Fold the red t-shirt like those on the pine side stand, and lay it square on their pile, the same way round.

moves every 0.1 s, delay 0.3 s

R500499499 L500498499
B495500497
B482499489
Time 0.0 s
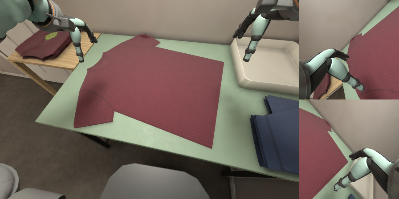C559 R560554321500600500516500599081t513490603i518589604m503590605e618519255 L448563336500600500485500401081t513510603i518411604m503410605e383550284

B467499479
B457499473
B456499473
B462498477
L500503505 B476499485
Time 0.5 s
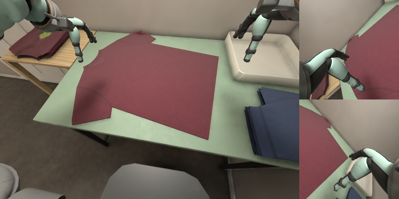C559 R560554320500600499516501599081t513490603i518589604m503590605e617519256 L448563334500600499485499401081t513510603i518411604m503410605e382549282

hold
hold
hold
hold
R500494491
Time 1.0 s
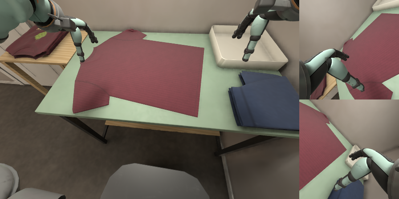C558 R560554322500600500516500599081t513490603i518589604m503590605e618520258 L449563337500600500485500401081t513510603i518411604m503410605e383551286

hold
hold
hold
hold
hold
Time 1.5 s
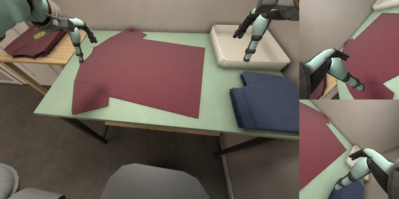C559 R560554321500600500516500599081t513490603i518589604m503590605e618519256 L448563336500600500485500401081t513510603i518411604m503410605e383550285

R497505496t500504501i500496501m500496500 L496504495500501500500t500496501i500504501m500504500
R495512494500501500500t500510501i500490501m500490500 L492510492500502500500t500490501i500510501m500510500
R493517494t500511501i500488501m500488500 L490514491500502500500t500489501i500512501m500512500
R491521494500501500500t500513500i500488500m500488500 L488517491500503500500t500487500i500512500m500512500
R491523494t500511500i500489500m500488500 L486519491500503500500t500489500i500511500m500512500
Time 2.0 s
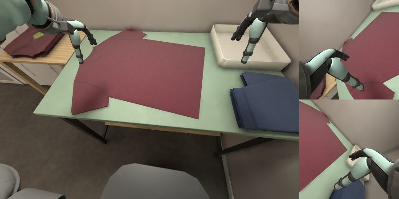C559 R559557321500600499516501599081t513492604i518586605m503587605e617520256 L447565335500600500484500401081t513508604i518414605m503413605e382551283

R490525493501501500500t500504500i500498500m500499500 L485521490500503500500t500496500i500502500m500502500e490518480
R489527492500502500500t501515499i500491499m500494499 L485522488500503500500t500485499i500509499m500506499e491523479
R489528492500502500500t500503500i500498500m500496500 L484523488500504500500t500497500i500503500m500503500
R489529492t500511499i500493500m500494500 L483525488500504501500t500489499i500507500m500505500
R489529492500501501500t499497500i500501500m500499500 L483525488500503501500t500503500i500499500m500501500
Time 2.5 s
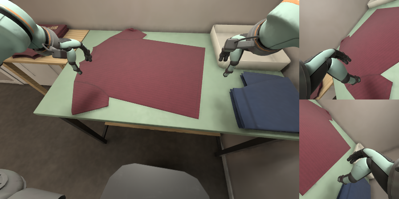C559 R554570318500600500518500598053t513507605i518571606m503573605e617524260 L440577330500600500478500402052t513493605i518428606m504427605e375558272

R489530492500502501500 L483525487500504500500i500498500e498532474
R489530492500502500500t500495500 L483525487500504500500e501534473
R489529492500502500500 L484525488500504501500t500503500e502530474
R489528492 L484524488500504501500e504526474
R490528492500501500500 L485523488499503500500e505524475
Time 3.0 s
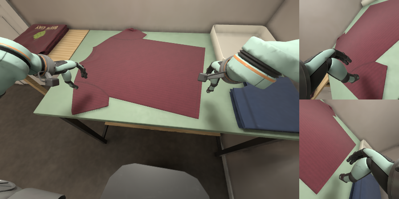C559 R548587314500600500521500598043t512512604i518568605m503569605e614531267 L430591324501600500471501404043t513488604i518432605m504431605e372573257

R490526493500502500500 L486521489500503500500e507520477
R491524493 L487519490500503501500e507519479
R492521494501501500500e486502512 L488517491500503501500
R493518495e483490512 L490515492
R495514496500501500500e484489510 L492512493500502500500
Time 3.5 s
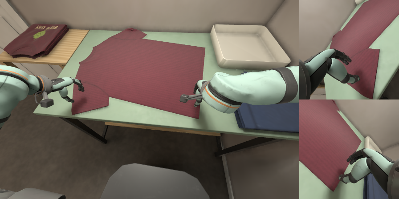C559 R541603310500600500525500597045t513511604i518568605m503569605e608539275 L421605318501600500464501407046t513490604i518432605m504431605e374588241

R498507497e491494505 L496506495
R500501498
L501498499
hold
hold
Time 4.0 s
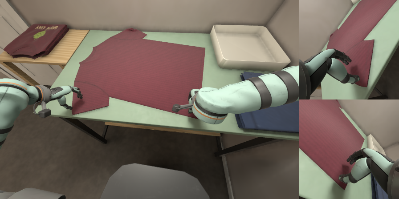C559 R539612309500600500526500597045t513511604i518568605m503569605e601538281 L417612315501600500461501408046t513490604i518432605m504431605e378595233

hold
R500497498 L501497499
R501497498 L501496498
L501497498
hold
hold
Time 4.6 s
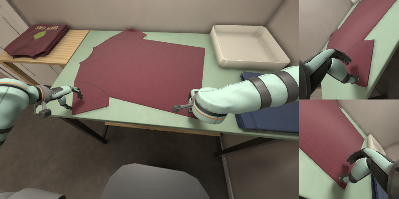C559 R538612309500600500526500597045t513511604i518568605m503569605e601537281 L417612315500600500461500408046t513490604i518432605m504431605e377595233

R501499499
R502500499 L501500499
R503501499 L500501499
R503502500e500499500 L500502498
R503503500e498498501 L501502498
R503503500e500499500 L501503499
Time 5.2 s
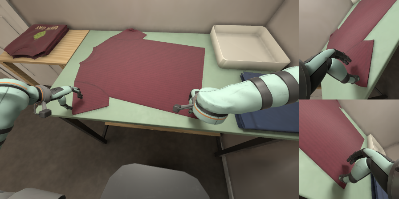C559 R539612309500600500526500597045t513511604i518568605m503569605e601537281 L417612315500600500461500408046t513490604i518432605m504431605e377595233

R503503500e500499500 L500503499
R503504499e498497501 L500503499500500501500
R503504499e498498501 L501504499
R502503500e498497501 L501503499
R502504499e496497502 L500503498
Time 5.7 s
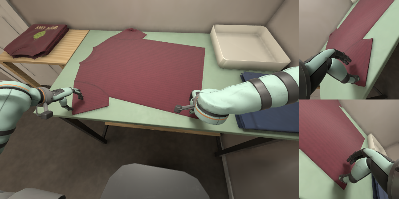C559 R540614309500600500526500597045t513511604i518568605m503569605e601536280 L417614315500600500461500408046t513490604i518432605m504431605e378596232

R501504499e497498502 L500504499
R501504499e494497503 L501504499
R501504499e494496503 L501504499
R500504499e495498503 L500504499
R500504499e494497503 L500503499
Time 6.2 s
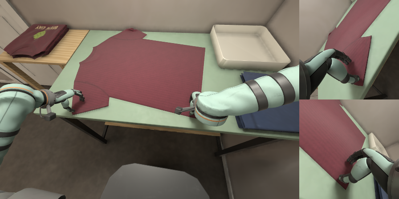C559 R541617309500600500526500597045t513511604i518568605m503569605e599535281 L417617315500600500461500408046t513490604i518432605m504431605e380598231

R501504499e494497503 L501504499
R501503499e493496503 L501504499
R500504499e495499503 L501503499
R500498499e504504499 L500498499m500500501
R501497499m500500501e505504498
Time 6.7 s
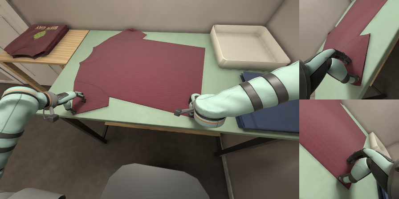C559 R541620309500600500526500597045t513511604i518568605m504569605e596532283 L417620315500600500461500408046t513490604i517432605m503431605e381600230

hold
hold
hold
L501499499
R500500499
L501500499
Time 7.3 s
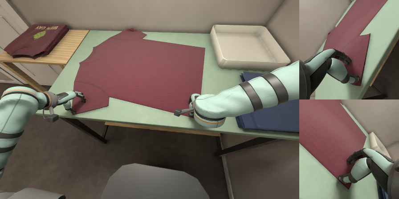C559 R541620309500600500526500597045t513510604i518568605m503569605e595533283 L417620315500600500461500408046t513490604i518431605m504431606e381600230

R501501499
hold
R500501499m500499500 L500501499
Li501500500
hold
L501500499
hold
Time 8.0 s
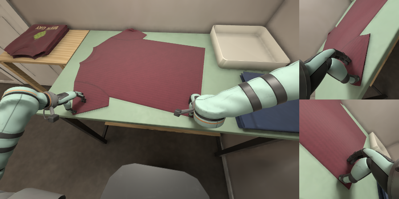C559 R541620310500600501526499597045t513510604i518568605m503569605e595533284 L417620315500600500461500408046t513490604i518431605m503431605e381600230

Ri500501500
hold
L500501499
hold
Rt500499501
Lt500500501
Rt500505500i500495500m500495500 Lt500495500i500505500m500505500
R501502499
Ri500495500 L501500499m500505500
R500501498t500505500i500495500m500495500 Lt500495500i500505500m500505500
L500501499t500496500i500505500m500505500
Rt500504500i500495500m500495500 Lt500496500i500505500m500505500
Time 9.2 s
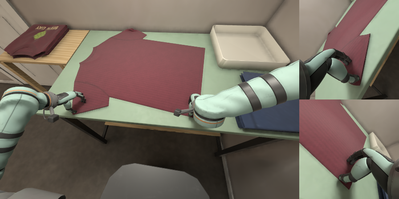C559 R541620310500600501526499597042t513512605i518566605m503567605e595533284 L417620315500600500461500408042t513488605i518434605m503433605e381600230

Rt500505500i500495500m500495500 Lt500495500i500506500m500505500
R501501499t500505500i500495500m500495500 L500500499i500506500m500505500
Rt500505500i500495500m500495500 Lt500495500i500506500m500506500
Rt500505500i500494500m500495500 L500501499t500495500i500507500m500506500
Rt500506500i500494500m500495500 Lt500495500i500507500m500506500
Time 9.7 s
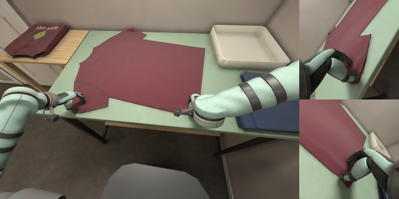C559 R541620310500600501526499597034t513516605i518563605m503562605e595533284 L417620315500600500461500408033t512484605i518438606m503438605e381600230

Rt500506500i500494500m500495500 Lt500494499i500508499m500506499
Rt500506500i500493500m500495500 Lt500494500i500509499m500506500
R500501498t500506500i500492500m500495500 Lm500506500
Rt500506499i500492499m500494499 Lt500496500i499503499m500505500
Rt500506500i500496499m500494500 Lt500494499m500506499
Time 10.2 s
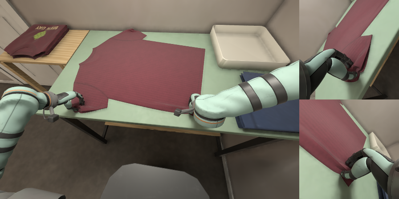C559 R541620310500600501526499597022t513523605i518557606m503557605e595533284 L417620315500600500461500408021t512478605i518445606m503446606e381600230

Rt500506500m500495500 Lm500506499
Rt500505500m500495500 L500500499t500494500m500506500
Rt500507499m500494499 L500500499m500505500
Rt500508499m500494499 L500501499t500495500m500506500
Rt500508499m500494499 Lt500494499m500506499
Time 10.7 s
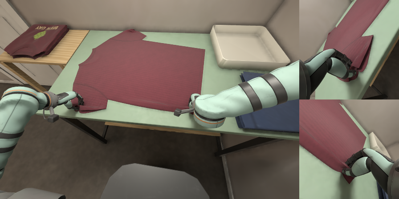C559 R541620310500600501526499597009t513530605i518552606m503550606e595533284 L417620315500600500461500408009t512473604i517449605m503453605e381600230

Rt500506499i500498499m500499499 Lt500493499m500501499
Rt501516494i500489497m501494498 Lt500493500
Rt503528486i499482493m501490495 L500501499t500495500m500502499
Rt505534481i499479491m501488494 Lt502487495i500508498m501508498
Lt503476487i499516494m501513494
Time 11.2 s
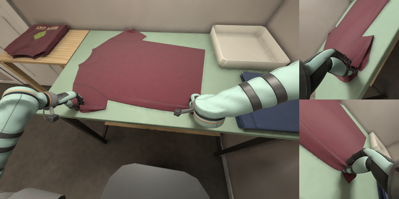C559 R541620310500600501526499597003t513533606i518552606m503547606e595533284 L417620315500600500461500408003t512468605i517449605m503457606e381600230

Rt505533481i499481491 Lt505468481i499520491m501516492
hold
hold
hold
R500502500 Lm500514492
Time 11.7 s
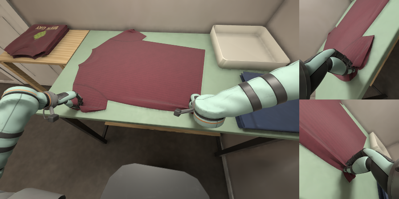C559 R541620309500600500526500597000t512535605i516548605m504546605e595533284 L417620315499600500461500408000t514465605i517453604m505457606e381600230

hold
R500501500
hold
L500502499
hold
L500501499
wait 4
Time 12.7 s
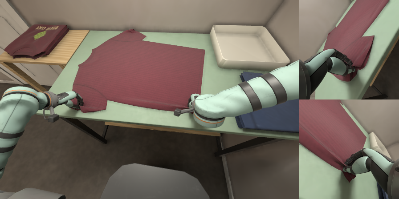C559 R541620310500600500526500597000t513535605i520547605m504546605e595533284 L417620315499600500461500408000t514465605i518453604m504459606e381600230

hold
L500502499
hold
L500501499
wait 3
R500498499499500501500e497494500 L500498498499500500500
R500495498498500501500e501493498 L500495497498500500500
R500492497497500501500e504495496 L499492497498500500500
R500490495496500501500 L499489496498499501500
R499490494496500501500 L500488494497499501500
R499492494495500501500 L499490493496500502500
R499493494494500502500 L498491493496500502500
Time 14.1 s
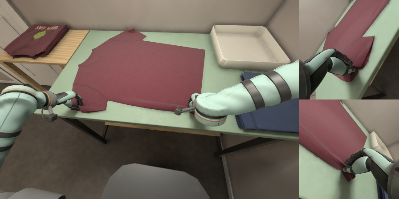C559 R541619309499600497526503597000t514535605i520547605m504546605e596531282 L417619314499600498461498408000t514465605i518453604m504460606e380598230

R499493493494500502500 L498490492496500502500
R498493491494500502500 L498490491495501502500
R498493490494500502500 L498491490495500502500
R498494489494500501500 L498493489495500502500
R498496489494500501500 L498494489494500502500
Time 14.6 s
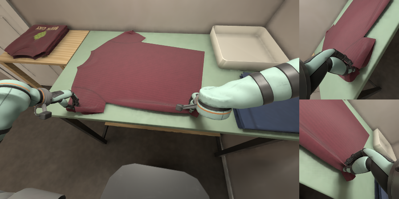C558 R540615306496599487526513596000t514535605i520547605m504546605e598528280 L416614311496600491462490408000t514465605i518453604m504460606e375590232

R497497489494500502500 L498494489494500502500e494489503
R498497489494500502500 L498495489495500502500e495491501
R499498490495500501500 L498496490496500502500
R498498492496500501500 L498496491496500502500
R499499494497500501500
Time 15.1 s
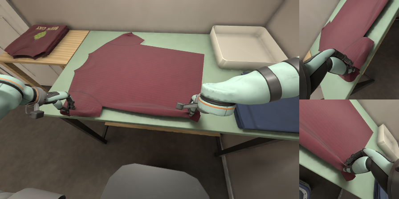C559 R538612300493597476525525594000t514535605i520547605m504546605e599526279 L414610305492598481462479410000t514465605i518453604m504460606e371582233

hold
R501499499
hold
hold
hold
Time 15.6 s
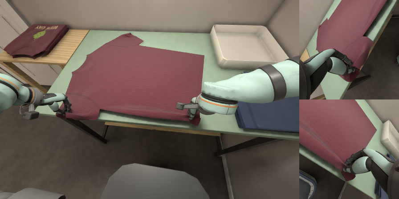C559 R537612296492595470525532592000t514535605i520547605m504546605e600526279 L413609302490596476463474411000t514465605i518453604m504460606e369578232

R501499499
R501500499
hold
R501499499
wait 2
R501498500 L501495501
R501497501 L502491504
R501497501499500500500 L503490505
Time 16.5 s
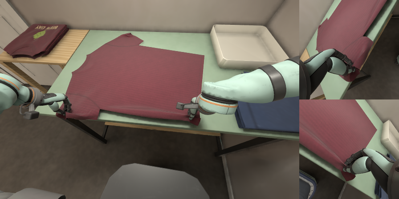C559 R537612296492595469525532592000t514535605i520547605m504546605e600526278 L413609302490596476463474411000t514465605i518453604m504460606e369578232

R502497501 L503489506
R502497501499500501500 L503488507499500501500
R502497502498500501500 L503488507
R502496502 L504488508
R501496502499500501500 L504488509
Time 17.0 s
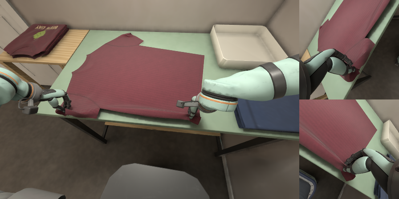C559 R537611297492595469525533591000t514535605i520547605m504546605e600526278 L414606304490596476463474411000t514465605i518453604m504460606e368574236

R501496502498500501500 L504488510499500500500
R502496502 L504487511e501488518
R502497503498500500500 L504487511e502489517
R502497503498500501500 L505488511500501501500e502487517
R502496503498500501500 L505488512499501501500e503485519
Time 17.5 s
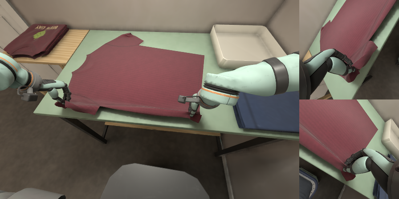C559 R538610299490593465524536590000t514535605i520547605m504546605e601525277 L416600310489596474463471412000t514465605i518453604m504460606e367566244

R502496503498500501500 L505488513
R502497503498500501500 L505489513
R502497504498500500500 L505489514499500500500
R502497504498500500500 L505489515499500501500
R503496504497500501500 L506488516499500501500
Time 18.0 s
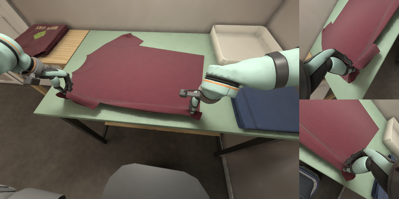C559 R538609301489592462524540589000t514535605i520547605m504546605e602525277 L418594317488595472462470412000t514465605i518453604m504460605e368559253

R503496504497500501500 L507488516
R502497504498500501500 L507489517500500500500
R502497504498500501500 L507490518499500501500
R503497504497500501500 L507490519
R503497505497501501500 L507491518499500500500
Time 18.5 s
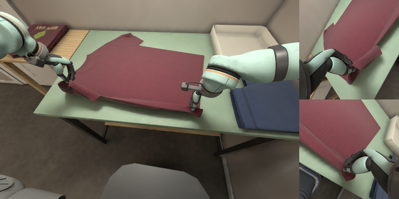C559 R539607303488590457523545586000t514535605i520547605m504546605e602525276 L421589326487594470463467413000t514465605i518453604m504460605e371553263

R502497505497501501500 L507492518499500500500
R502497504 L507493518499500501500
R503498504498500501500 L507494518
R503498504497501501500 L506496518500500501500e516509521
R502499504497501501500 L506498518499500501500
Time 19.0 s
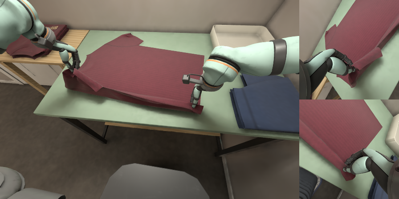C559 R540606306486587452523550584000t514535605i520547605m504546605e602525276 L424585337486593467463464414000t514465605i518454604m504460605e377554276

R502499504497500501500 L507501518
R503499505497500501500 L507503518499500501500
R502500504497501501500 L507504518
R502500504497501501500 L507505518500500501500
R502500504497500501500 L506507517499500501500
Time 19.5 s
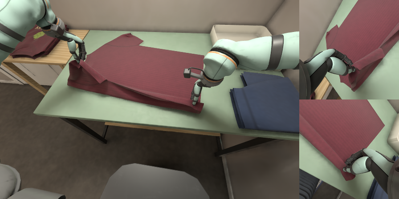C559 R541606309485584448523554581000t514535605i520547605m504546605e602526277 L427584348485592465464462415000t514465605i518454604m504460605e386557286

R502501503497500501500 L506507517
R502501503497501501500 L506508516500500500500
R502500504497501501500 L506508515500500500500
R502500503498500501500 L505508514500500501500
R502501503498500501500 L505508513
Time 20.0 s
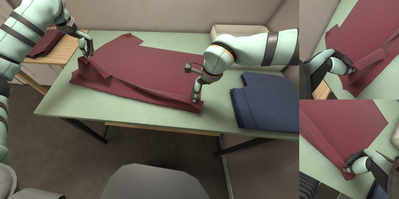C559 R542607312483580443522560577000t514535605i520547605m504546605e601528278 L431588359484591462464459416000t514465605i518454604m504460605e395560295

R502501503497500500500 L505508512
R502501503498500500500 L505508511
R502501503498500501500 L504508510
R501501502498500501500 L503508509
R501501502498500501500 L503509508
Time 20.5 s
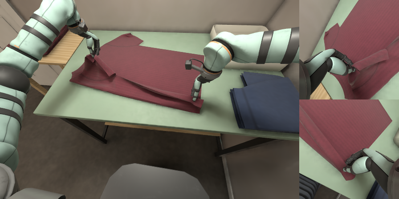C559 R543608314481576438522564573000t514535605i520547605m504546605e600530279 L433594367484591461464458417000t514465605i518454604m504460605e403563300

R502502502 L504510507
R502502502498500500500 L503510507
R501501502498500500500 L503509506
R501501501499500501500 L502508505
R501502501499500501500 L502508504
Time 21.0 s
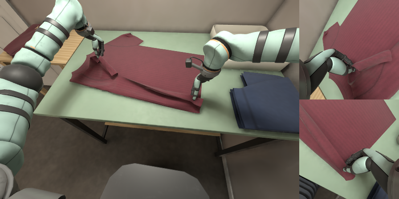C559 R543609316480574436521567571000t514535605i520547605m504546605e599532280 L435600373484591461464458417000t514465605i518454604m504460605e410565303

R501501501 L502507504
R501500500499500500500 L503506503
R501500500 L501503501
L500500499
hold
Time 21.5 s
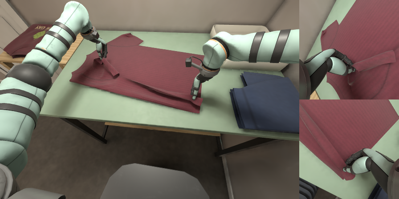C559 R543611317480572433520570569000t514535605i520547605m504546605e598534281 L436606377484591461464458416000t514465605i518454604m504460605e414566305

hold
hold
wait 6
R501500500499500500500 L501501500
R501501502 L502504502
R502502505499500501500 L502507503
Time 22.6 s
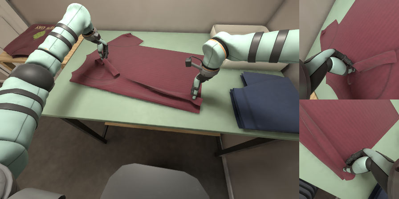C559 R544611318480571433520570568000t514535605i520547605m504546605e597534282 L436607378483591462464458416000t514465605i518454604m504460605e415566305

R502503505499500501500 L502508503
R502504505499500500500 L502508503500500500500
R502503505498500500500 L502508504
R502502504 L502506503
R501502503 L502505501
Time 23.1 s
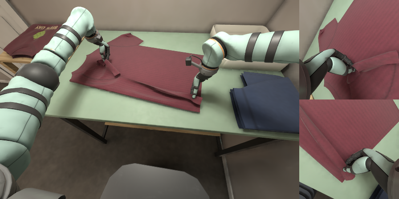C559 R544613320479569431520572567000t514535605i520547605m504546605e596536283 L437611380484591461464458417000t514465605i518454604m504460605e419567306

R501500501
hold
L500498498
hold
hold
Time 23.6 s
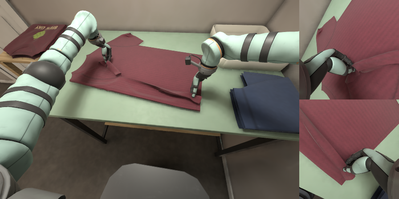C559 R545614322479568430520573565000t514535605i520547605m504546605e594537284 L438615382484591461464458417000t514465605i518454604m504460605e423566308

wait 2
L501497496
L501497496499499500500
hold
L501498497500500500500
hold
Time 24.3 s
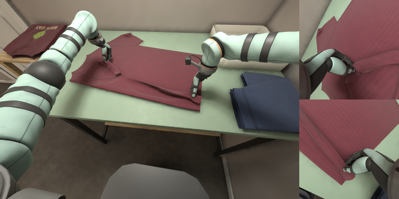C559 R545614322479568430520573565000t514535605i520547605m504546605e594537284 L438615382484591461464458416000t514465605i518454604m504460605e423566308

hold
L500498498
hold
Rt503529484i497485492m500491495 Lt502473485i498514493m500508494
R501498500502501500500t501509495i498499498m499503499 L501497498501500500500t500492495i499500498m500494499
